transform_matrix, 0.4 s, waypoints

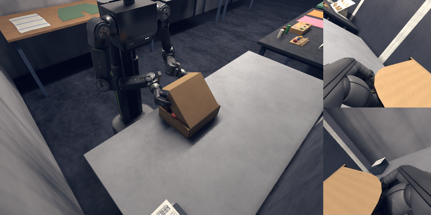R 505 -115 150, 94 29 -17, 30 -96 0, 0, tips 13 34 104, 20 46 105, 5 45 106, -9 36 47, -18 35 43. L 506 128 149, 94 -30 -17, -31 -95 0, 1, tips 13 -33 104, 18 -47 105, 3 -47 105, -11 -45 102, -23 -46 91. Base. Camera 963 -601 796, -51 48 -71, 67 74 1
right matrix: 0.162 0.295 0.942 0.505 0.052 -0.955 0.290 -0.115 0.985 0.001 -0.170 0.150; gripper: 0.000; thumb: 0.013 0.034 0.104; index: 0.020 0.046 0.105; middle: 0.005 0.045 0.106; ring: -0.009 0.036 0.047; little: -0.018 0.035 0.043
left matrix: 0.161 -0.306 0.938 0.506 -0.049 -0.952 -0.302 0.128 0.986 0.003 -0.168 0.149; gripper: 0.001; thumb: 0.013 -0.033 0.104; index: 0.018 -0.047 0.105; middle: 0.003 -0.047 0.105; ring: -0.011 -0.045 0.102; little: -0.023 -0.046 0.091
base: 0.000 0.000 0.000

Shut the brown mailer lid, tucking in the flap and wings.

right matrix: 0.167 0.303 0.938 0.505 0.052 -0.953 0.299 -0.114 0.985 -0.001 -0.175 0.149; thumb: 0.013 0.050 0.097; index: 0.018 0.037 0.102; middle: 0.004 0.035 0.101; little: -0.018 0.034 0.043
left matrix: 0.165 -0.311 0.936 0.506 -0.050 -0.950 -0.307 0.127 0.985 0.004 -0.172 0.148; gripper: 0.012; thumb: 0.013 -0.026 0.104; index: 0.018 -0.053 0.105; middle: 0.003 -0.054 0.105; ring: -0.011 -0.054 0.102; little: -0.023 -0.053 0.091
